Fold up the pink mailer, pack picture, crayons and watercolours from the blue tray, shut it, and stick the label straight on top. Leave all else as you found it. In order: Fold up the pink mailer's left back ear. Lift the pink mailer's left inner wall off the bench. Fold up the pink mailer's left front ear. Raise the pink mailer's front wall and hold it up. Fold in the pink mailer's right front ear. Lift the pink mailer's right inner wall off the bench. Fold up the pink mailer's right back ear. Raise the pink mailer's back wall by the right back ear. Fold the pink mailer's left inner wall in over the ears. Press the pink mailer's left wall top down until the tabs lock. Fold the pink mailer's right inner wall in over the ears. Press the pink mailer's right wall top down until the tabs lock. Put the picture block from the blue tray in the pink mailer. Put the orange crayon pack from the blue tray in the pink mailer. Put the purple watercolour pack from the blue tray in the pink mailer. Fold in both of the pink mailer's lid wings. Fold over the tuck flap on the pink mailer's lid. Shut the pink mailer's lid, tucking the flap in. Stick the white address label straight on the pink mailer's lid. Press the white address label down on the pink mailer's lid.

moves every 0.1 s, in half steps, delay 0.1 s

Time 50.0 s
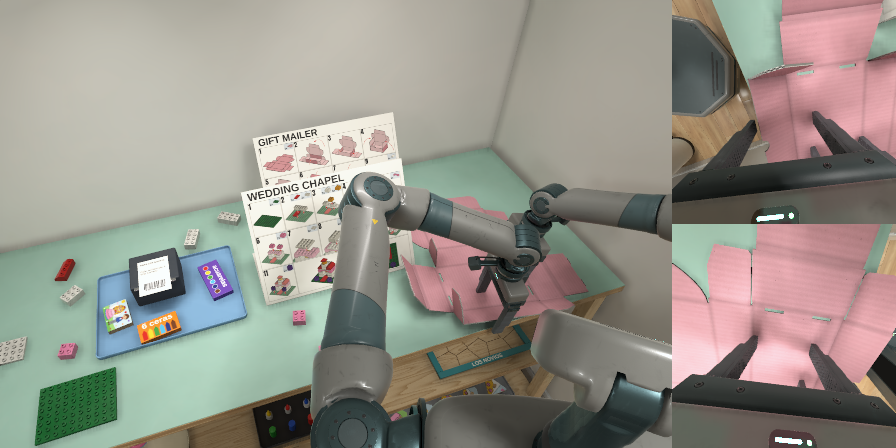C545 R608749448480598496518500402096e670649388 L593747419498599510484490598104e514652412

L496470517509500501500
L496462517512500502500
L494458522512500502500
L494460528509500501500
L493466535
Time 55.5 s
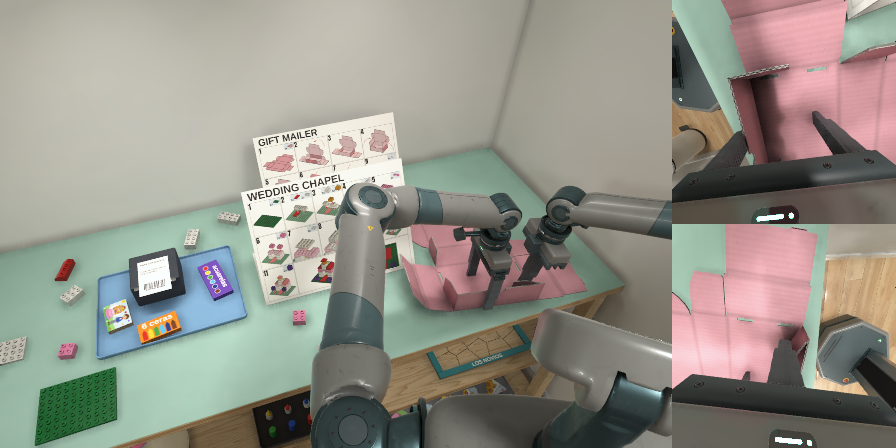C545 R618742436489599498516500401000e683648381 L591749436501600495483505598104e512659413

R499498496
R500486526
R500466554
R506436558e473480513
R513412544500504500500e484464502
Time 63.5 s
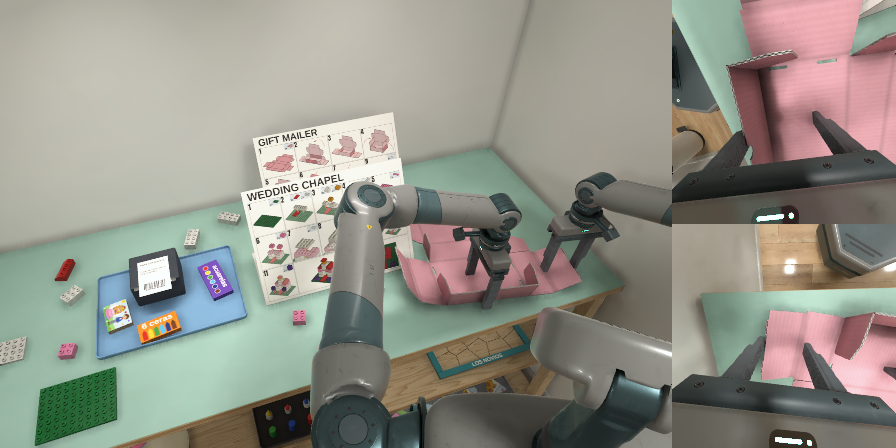C545 R647745453499600499401499483072e682647381 L590748436501600497483503598104e512658413

R503498501
R507498506501502502500
R513498510500502504500
R516498513500502506500 L502500499
R518498512499502507500 L506500500
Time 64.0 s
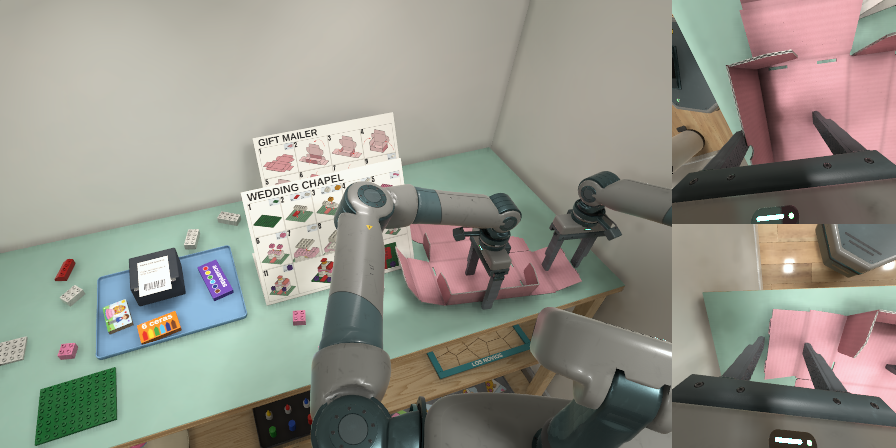C545 R649745454497600499401497484072e683648381 L590748436501600497483503598104e512658413

R519498514500502506500 L510500503
R513498512499502509500 L512500502
R507498508 L512500504
R501500502499500509500 L512500502
R497502499499500509500 L510500503
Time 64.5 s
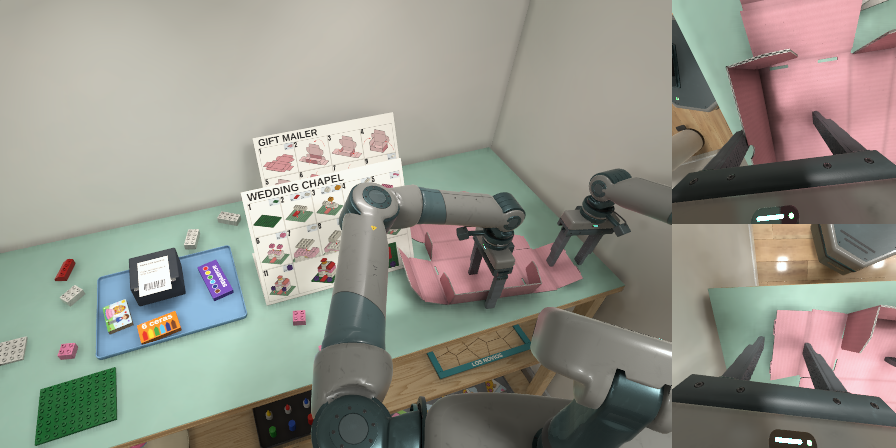C545 R652745457492600499401492485072e684651381 L593749437500600497482503598104e514659412

R497504497499500509500 L504498500497502499500
R497504499499500509500 L503498501496504500500
R495502498499500507500 L500500500495506498500
R495502498499500509500 L499506498492504497500
R495502498 L499510496490502497500
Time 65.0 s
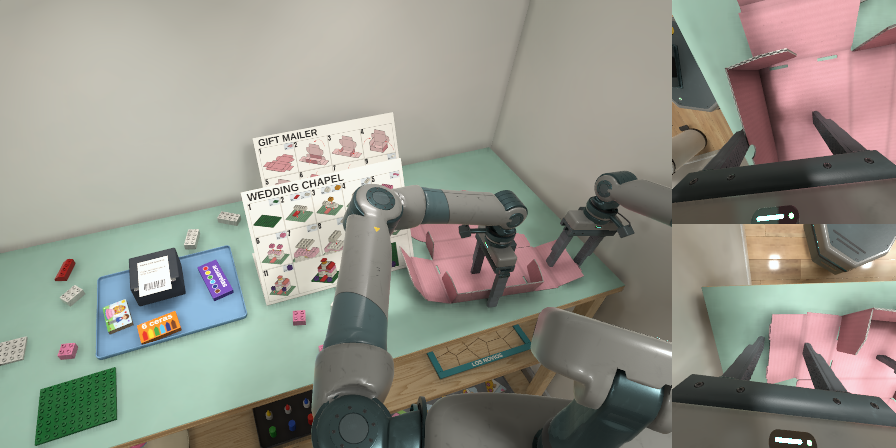C545 R652746457485599498402485485072e686654380 L594748438501600495484505599104e516660412

R497502499500500504500 L499516496
L499520496
hold
hold
hold
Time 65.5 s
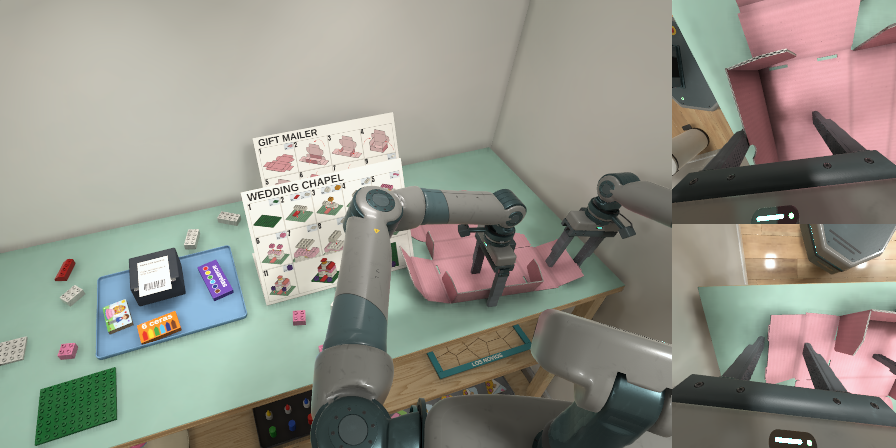C545 R651746457483598498403482485072e686656380 L594748438501600494484506599104e516661412

hold
hold
R502498499
hold
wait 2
R488502513500496500500
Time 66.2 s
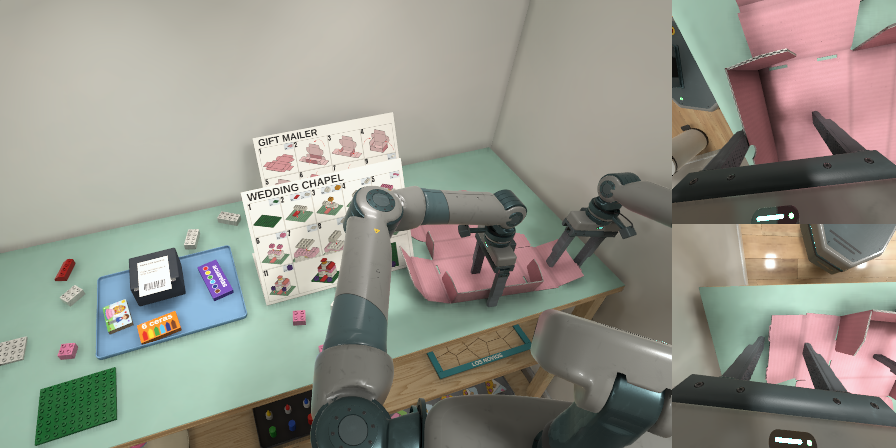C545 R652746457483598498403482485072e686656380 L594748438501600494484506599103e516661412

R480506525500494500500e460512529
R477506524500494500500
R482504514
R487500501
R488496498
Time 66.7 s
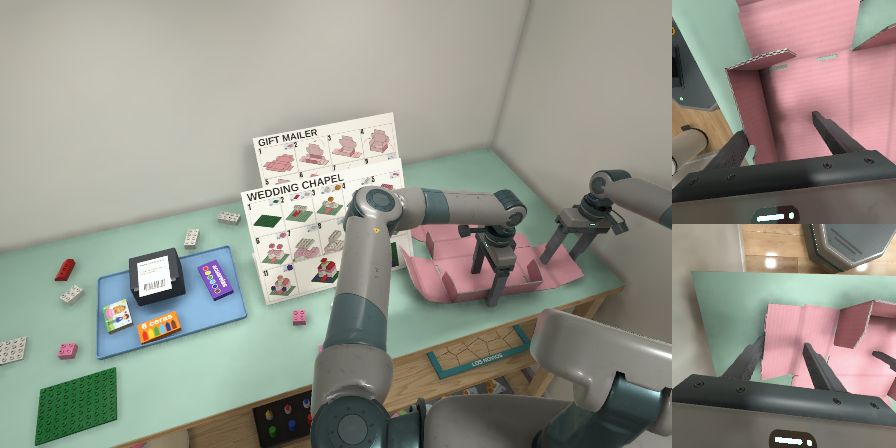C545 R649747460483598497403482482072e681657383 L594748438501600494484506599103e516661412

R488488498
R486482497499500503500
R483478496
R481478497
R477480496
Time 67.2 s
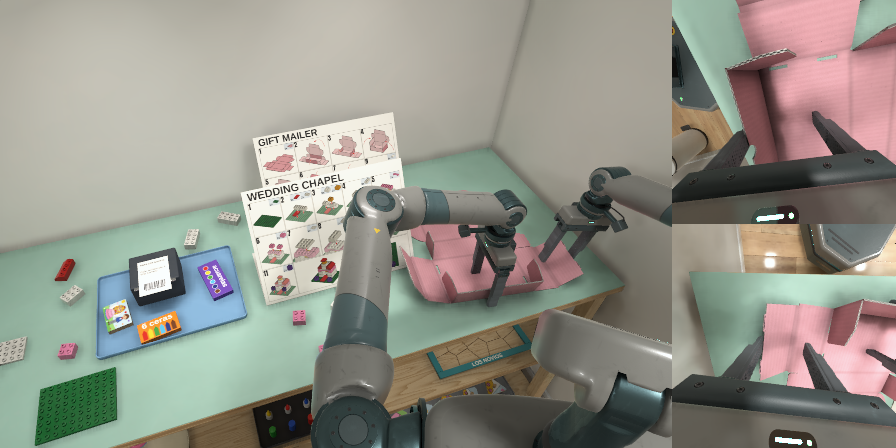C545 R647744460482598497403482483072e681655383 L594748438501600494484506599103e516661412

R474482495
R473486496501500497500
R473492496501500493500
R474500495502500488500
R479506496502500484500
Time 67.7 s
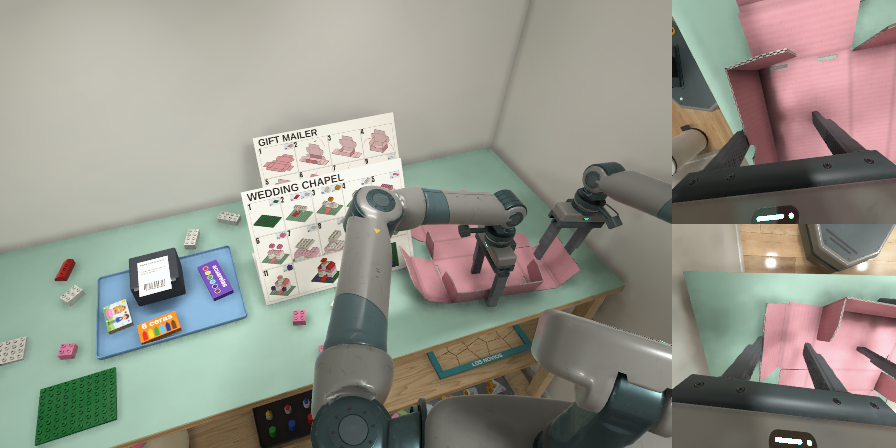C545 R642741459485599498403484482072e680653383 L594748438501600494484506599103e516661412

R486506497501500487500
hold
hold
hold
R504510500503500490460e486496508
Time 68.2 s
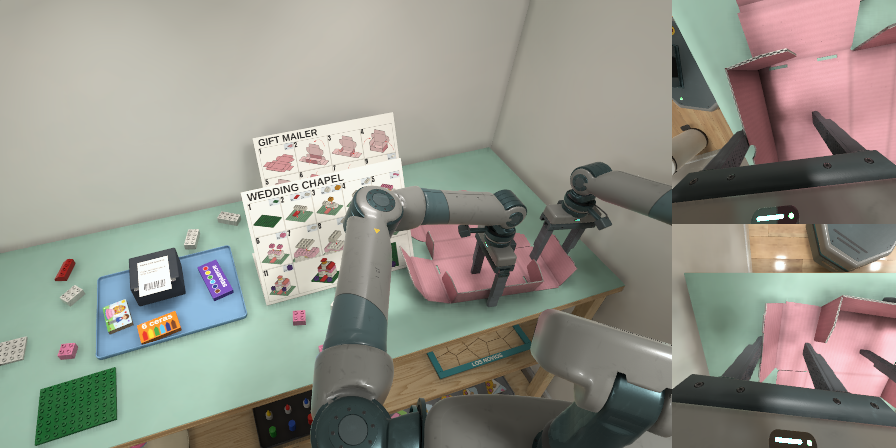C545 R641742459492600498402491482072e678650385 L594748438501600494484506599103e516661412

R512516502504500483460e478490511
R512516502504500483460
R507506501501500491463
R502494499499500503500
R496482500497500514500
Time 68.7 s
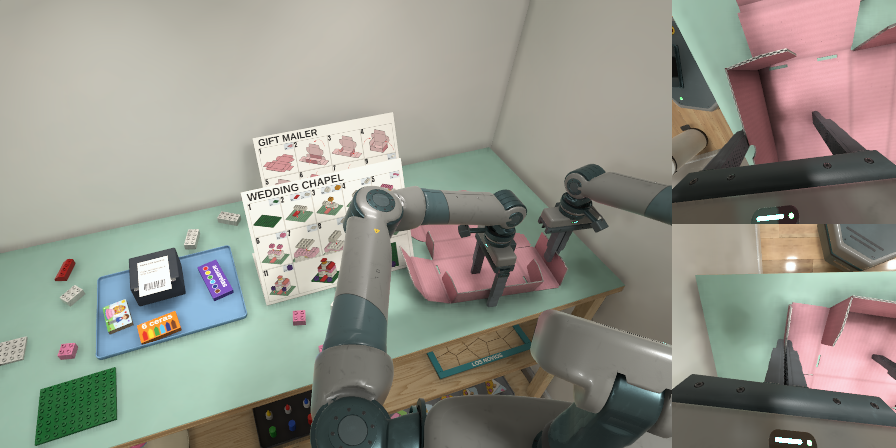C545 R643743459500600500402500482002e675648385 L594748438501600494484506599104e516661412

R490464497496500521500
R486448497494500528500
R474442495494500533500
R465444493493500535500
R458452491493500535500
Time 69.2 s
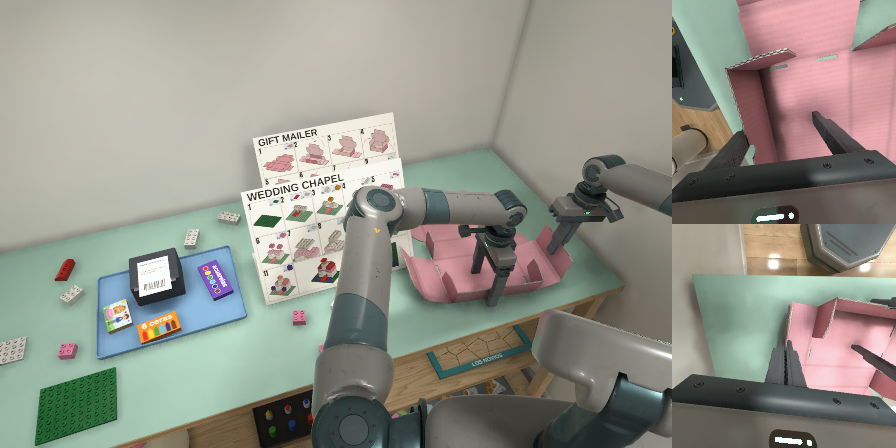C545 R642735459483599497403483482002e680649383 L594748438501600495484506599103e516661412

R456462492494500533500
R465478493494500524500
R477492496
Re494504502
hold
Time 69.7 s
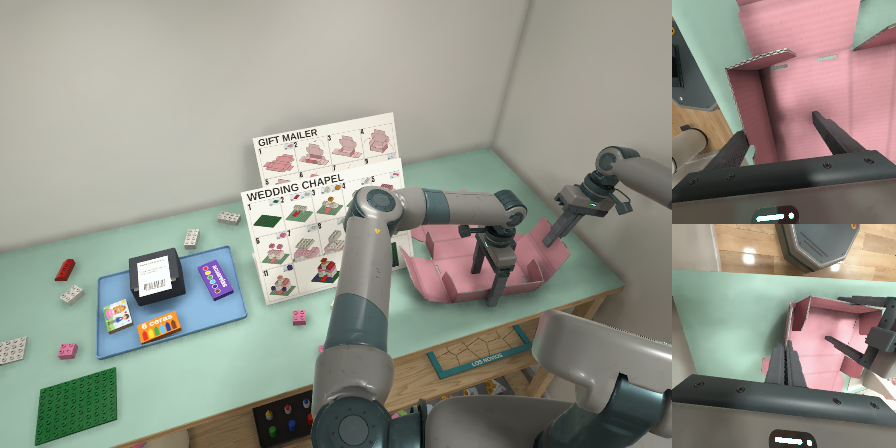C545 R636728458468594494407467483002e682651382 L594748438501600495484506599104e516661412

hold
hold
hold
R498500501500500500500
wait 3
R498500501500500500500
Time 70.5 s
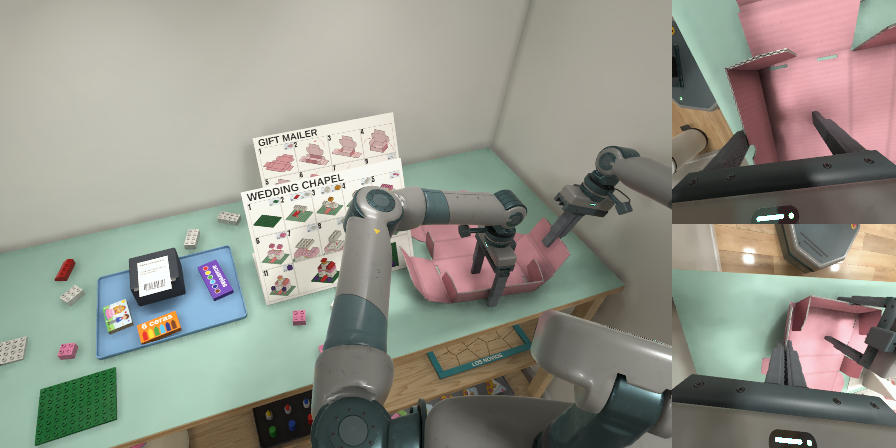C545 R636728458468594494407467482002e682650382 L594748438501600495484506599103e516661412

hold
hold
hold
R498500501500500500500
hold
hold
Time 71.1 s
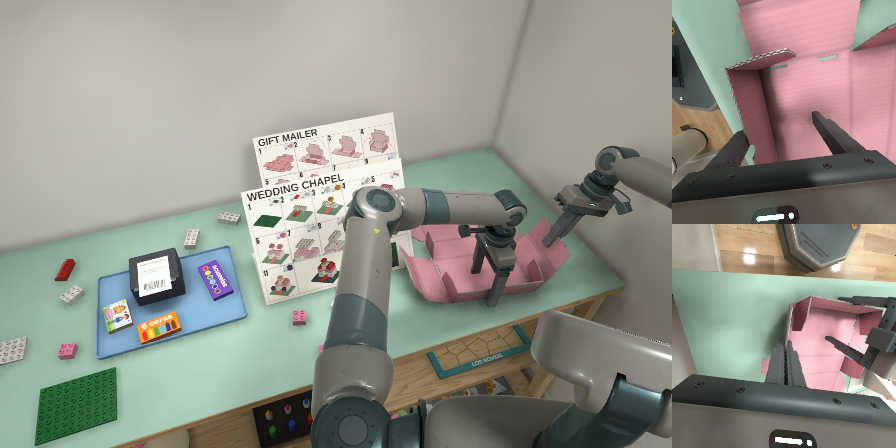C545 R636728458468595494407468482002e682650382 L594748438501600495484506599103e516661412

hold
R497498499500500500540
R497498499500500500540
R497498499500500500540
R500500500500500500532
hold
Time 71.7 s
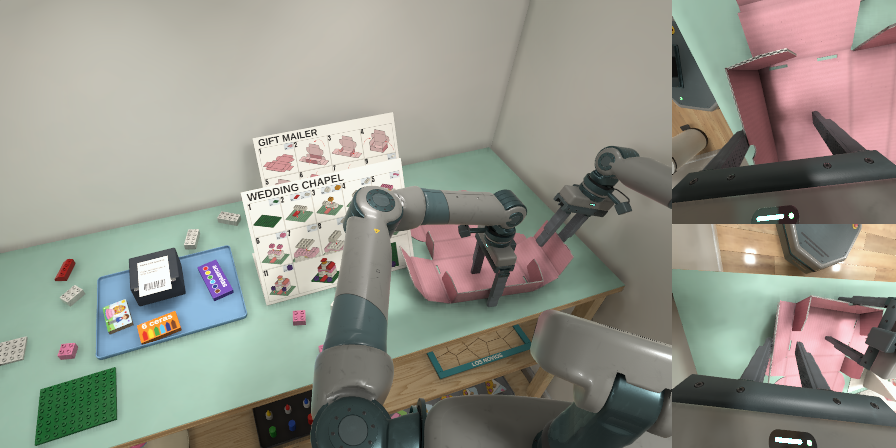C545 R636728458469595494407468482050e682650382 L594748438501600495484506599103e516661412

hold
R498496501
R504466509502502495500
R507432523507504486500
R497426553513504478500
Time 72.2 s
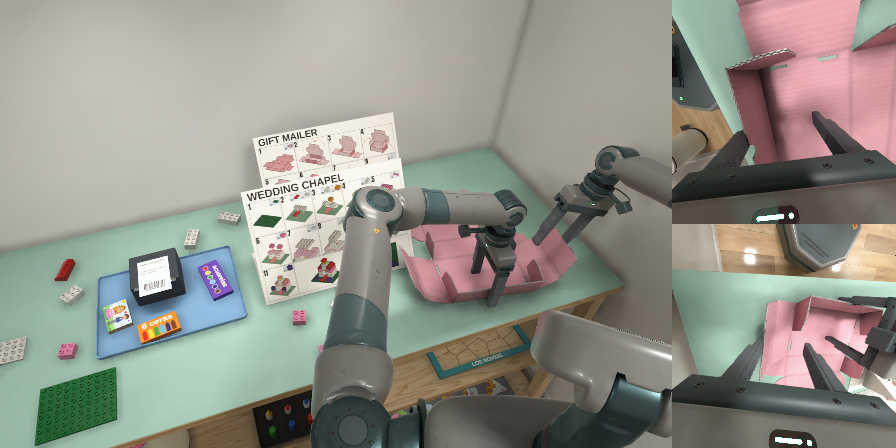C545 R636727458469595494407468482072e682649382 L594748438501600495484506599103e516661412

R481448581514502471500e403466543
R463490601513502473500e372500562
R456526604511502478500e356532571
R464566581507500486500
R477598550
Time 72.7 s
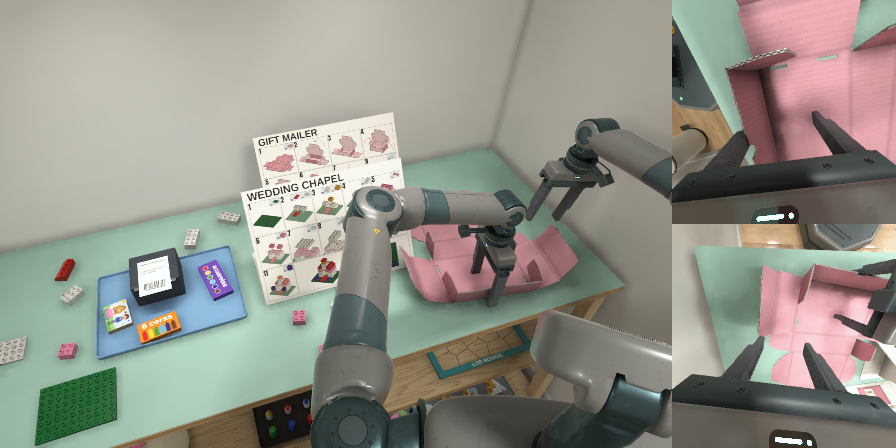C545 R633718475485599503403486482072e663644390 L594748438501600494484506599103e516661412

R493620525503500497500
R498626512
R502592506
R498550501
hold
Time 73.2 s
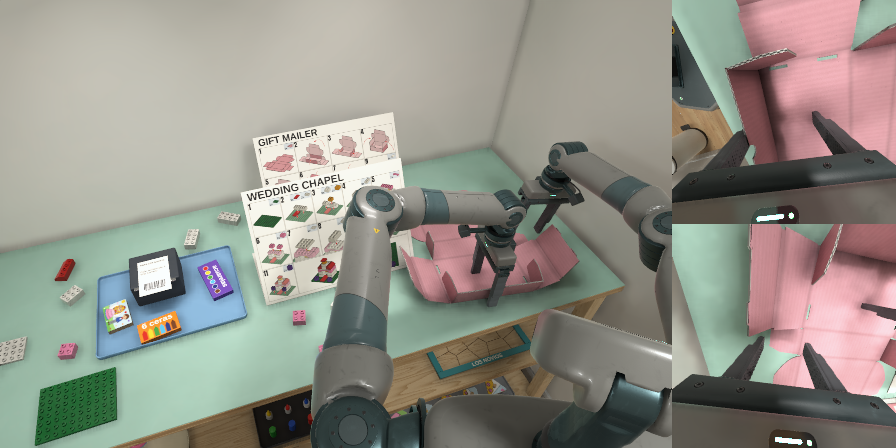C545 R630741482488599505402489482072e653660396 L594748438501600494484506599103e516661412

hold
hold
R500500500
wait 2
R494520500
R490536502500498500500
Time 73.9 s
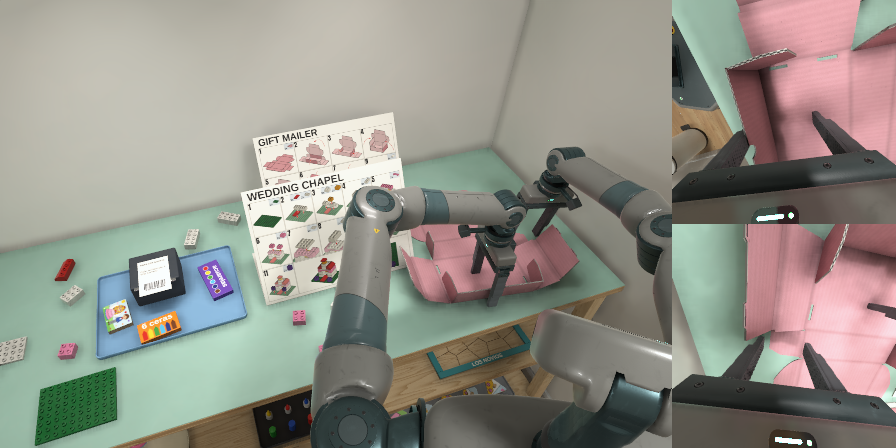C545 R630743482488599505402489482072e653661396 L594748438501600494484506599103e516661412

R489542500
R491530499
R490514497
R487506494
R483502494
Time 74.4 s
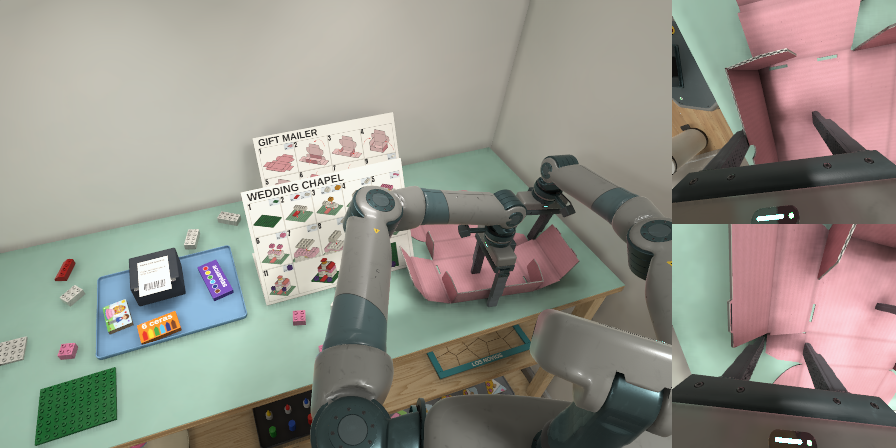C545 R628749482488599505402489481072e651666396 L594748438501600494484506599103e516661412

R483502494
R485502495
Re483500505
R485500495
R485496495
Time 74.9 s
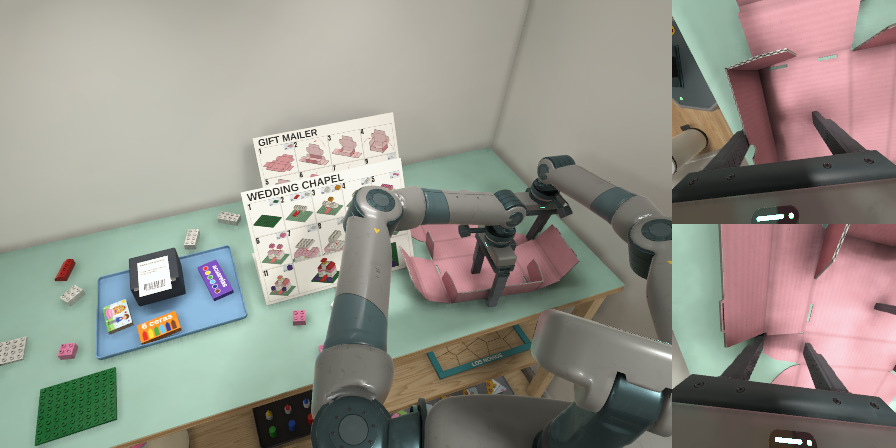C545 R627749482490599506402491481074e651665396 L594748438501600494484506599103e516661412

R485490495
R485484495e486494503 Le507524501
R483478494497500508500
R481472495496500510500
R476466494495500515500
